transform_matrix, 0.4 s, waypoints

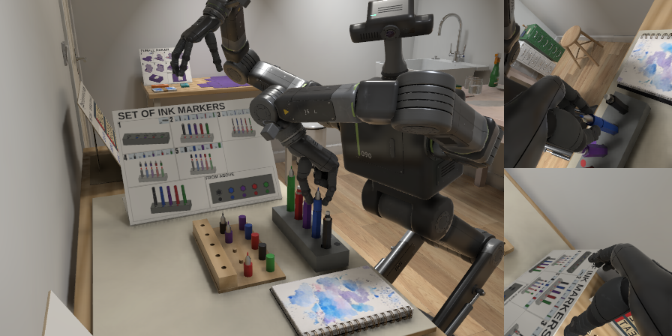R 450 -339 372, 0 0 -100, 100 0 0, 96, tips 15 -12 123, 21 106 124, 4 106 125, -13 107 122, -28 104 102. L 414 83 140, -1 0 -100, 64 -77 0, 7, tips 16 -31 124, 15 -62 126, 7 -45 63, -10 -43 56, -22 -41 51. Base. Camera 1026 709 536, -54 -77 -35, -81 58 -2
right matrix: -0.001 1.000 0.001 0.450 1.000 0.001 0.001 -0.339 0.001 0.001 -1.000 0.372; gripper: 0.096; thumb: 0.015 -0.012 0.123; index: 0.021 0.106 0.124; middle: 0.004 0.106 0.125; ring: -0.013 0.107 0.122; little: -0.028 0.104 0.102
left matrix: 0.768 0.640 -0.006 0.414 0.640 -0.768 0.000 0.083 -0.005 -0.004 -1.000 0.140; gripper: 0.007; thumb: 0.016 -0.031 0.124; index: 0.015 -0.062 0.126; middle: 0.007 -0.045 0.063; ring: -0.010 -0.043 0.056; little: -0.022 -0.041 0.051
base: 0.000 0.000 0.000

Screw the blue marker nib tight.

right matrix: 0.000 1.000 0.002 0.449 1.000 0.000 0.000 -0.339 0.000 0.002 -1.000 0.372
left matrix: 0.386 0.922 -0.004 0.414 0.922 -0.386 0.001 0.083 -0.001 -0.004 -1.000 0.139; gripper: 0.012; thumb: 0.016 -0.028 0.124; index: 0.015 -0.065 0.126; middle: 0.007 -0.045 0.065; ring: -0.010 -0.042 0.058; little: -0.022 -0.040 0.052
